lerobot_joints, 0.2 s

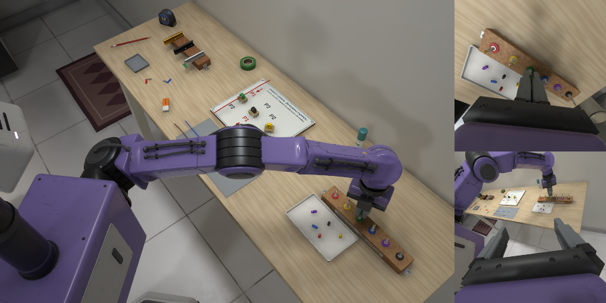R joints 131 73 68 132 131 45 -37, 401 -70 354, 18 88 -45, 95 -27 -17, 94. L joints 111 -1 -24 54 46 -72 -112, 642 349 76, 0 0 -100, 93 -36 0, 7. Torso joints 727. Camera 448 -180 1014, -16 58 -80, 98 16 -8
{"right_j1.pos": 130.8, "right_j2.pos": 73.4, "right_j3.pos": 67.8, "right_j4.pos": 131.5, "right_j5.pos": 130.5, "right_j6.pos": 44.6, "right_j7.pos": -37.3, "right_grip.pos": 100, "left_j1.pos": 111.0, "left_j2.pos": -1.2, "left_j3.pos": -23.7, "left_j4.pos": 54.1, "left_j5.pos": 46.1, "left_j6.pos": -72.2, "left_j7.pos": -112.1, "left_grip.pos": 8, "t1.pos": 726.7}

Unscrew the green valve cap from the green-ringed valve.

{"right_j1.pos": 130.9, "right_j2.pos": 73.3, "right_j3.pos": 67.9, "right_j4.pos": 131.5, "right_j5.pos": 130.5, "right_j6.pos": 44.7, "right_j7.pos": -37.3, "right_grip.pos": 100, "left_j1.pos": 110.0, "left_j2.pos": -3.7, "left_j3.pos": -28.5, "left_j4.pos": 54.2, "left_j5.pos": 52.4, "left_j6.pos": -73.4, "left_j7.pos": -78.9, "left_grip.pos": 0, "t1.pos": 726.1}
